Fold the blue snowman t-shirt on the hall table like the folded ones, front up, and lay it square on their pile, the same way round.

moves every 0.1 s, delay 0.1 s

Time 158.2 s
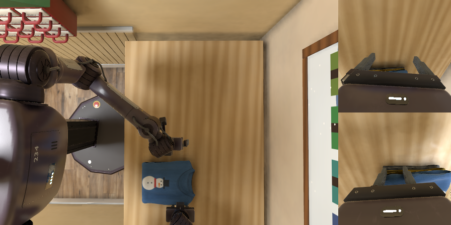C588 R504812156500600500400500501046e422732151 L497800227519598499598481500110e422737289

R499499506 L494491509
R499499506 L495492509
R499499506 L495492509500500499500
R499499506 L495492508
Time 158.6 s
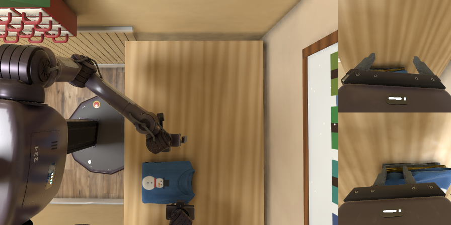C588 R504812158500600500400500501046e422732152 L495797231519598499598481500110e418737291

R499499505 L495492508
R498499505 L495493508
R498499505 L495493507
R499500505 L496493507
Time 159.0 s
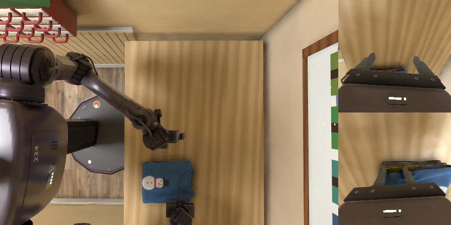C588 R504812160500600500400500501046e421732153 L493793234520598499598480500110e414737293

R499500504 L496494506
R499499504 L496494506
R499499503 L496495505
R499499503 L497496504500500499500
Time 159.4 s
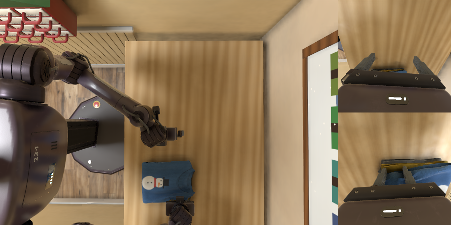C588 R504812162500600500400500501046e421732153 L491791237520598499598480500110e411737293

L498497503
hold
hold
hold
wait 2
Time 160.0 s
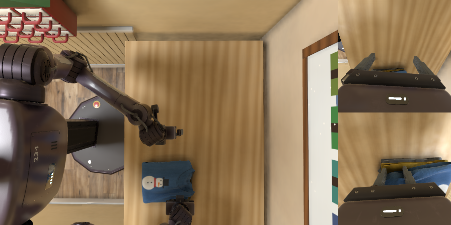C588 R504812163500600500400500501046e421732153 L491790237521598499598479500110e410737294

L500500499
hold
L499499500
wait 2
R499499498
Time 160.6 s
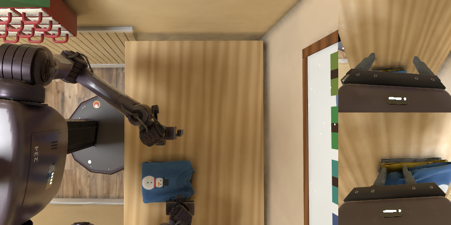C588 R504812163500600500400500501046e421732153 L491790237521598499598479500110e410737294

R499499495
R499499494
R499499494
R499499493
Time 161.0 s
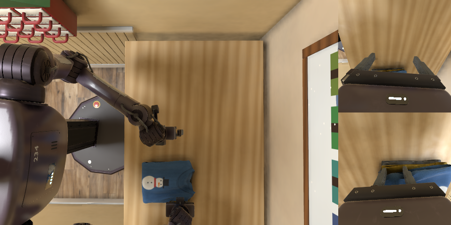C588 R504812160500600500400500501046e421732153 L491790237521598499598479500110e410737294

R499499493
R499499493
R499498492
R499498491
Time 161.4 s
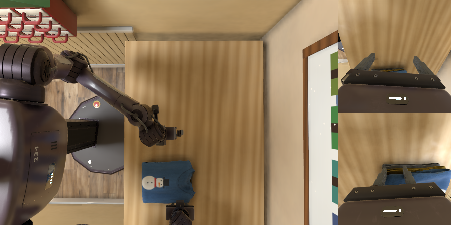C588 R504812157500600500400500501046e422732151 L491790237521598499598479500110e410737294

R499498490
R499497490
R499496490e501500500
R499496491
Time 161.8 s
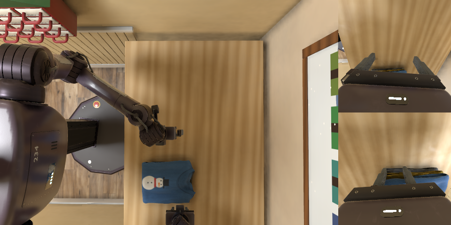C588 R504811152500600500400500501046e421732150 L491790237521598499598479500110e410737294

R499496493
R499494493499500499500
R498492494499500498500
R496491495499500497500
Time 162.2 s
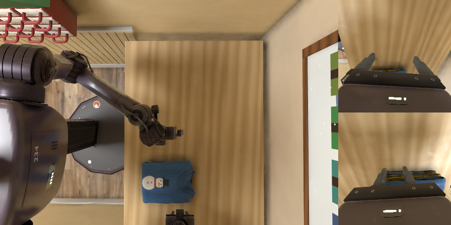C588 R504809149501600500400501501046e421732150 L491790237521598499598479500110e410737294

R495490496499500497500
R495489497499500498500
R495488497499500498540
R496488498499499497540
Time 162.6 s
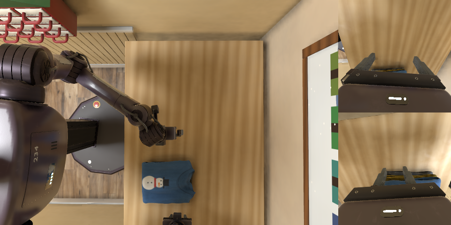C588 R502805147505600498400505501046e417733149 L491790237521598499598479500110e410737294

R495489499499499498540
R495489499499500498540
R495489500499500497540
R495490501498500497540
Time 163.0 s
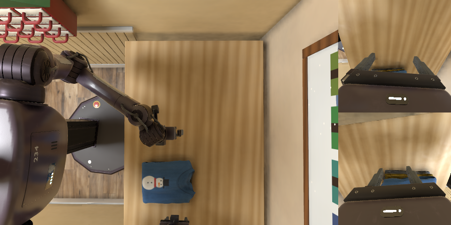C588 R500800146509600497400509500073e413734150 L491790237521598499598479500110e410737294

R495490500498500498530
R495491500499500498500
R495491501499500498500
R495491502499500498500
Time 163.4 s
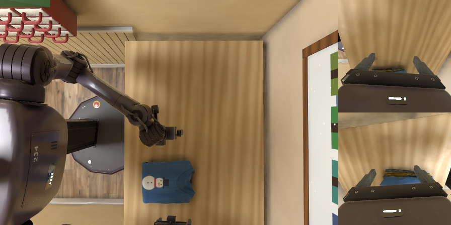C588 R498796146513599495401513500110e408735150 L491790237521598499598479500110e410737294

R495491501499500497500
R495492501499500497500
R495493501499500498500
R495493500499500498500
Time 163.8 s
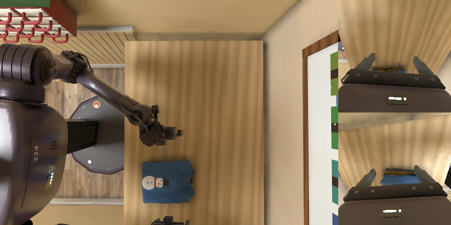C588 R497793146517598493401517499110e404736150 L491790237521598499598479500110e410737294

R496493500499500497500
R496494500499500497500
R496495501499499498500
R497496501
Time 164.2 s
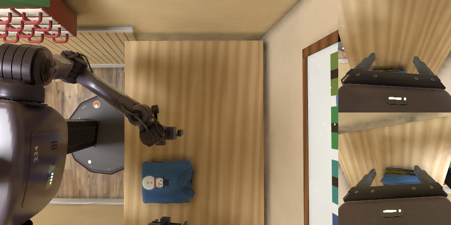C588 R495790146520598492402520499110e401736149 L491790237521598499598479500110e410737294

hold
hold
hold
hold
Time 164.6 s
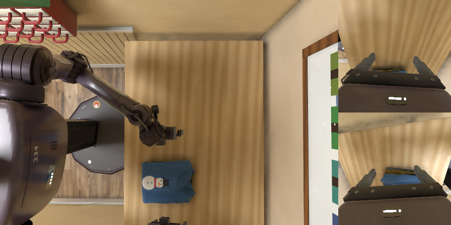C588 R495790146521597491402521498110e400736149 L491790237521598499598479500110e411737294

hold
R499499501
hold
hold
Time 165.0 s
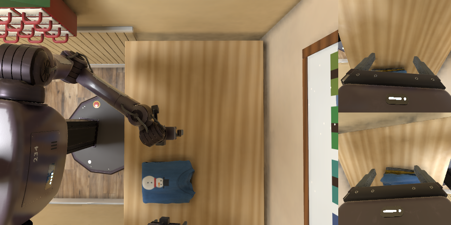C588 R495790146521597491402521498110e400736149 L491790237521598499598479500110e411737294

done
